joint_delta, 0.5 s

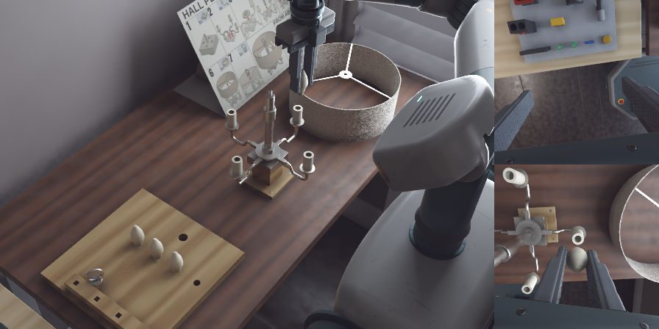R joints 105 68 -95 108 -81 98 51, 532 -434 230, -1 1 -100, -20 -98 0, 28. L joints 8 116 8 117 121 -92 28, 388 488 358, 0 0 -100, 0 -100 0, 128. Torso joints 638. Base. Camera -60 542 1127, 42 -56 -71, -79 -61 0

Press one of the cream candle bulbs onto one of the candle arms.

R483503491503480476497472 B500500500
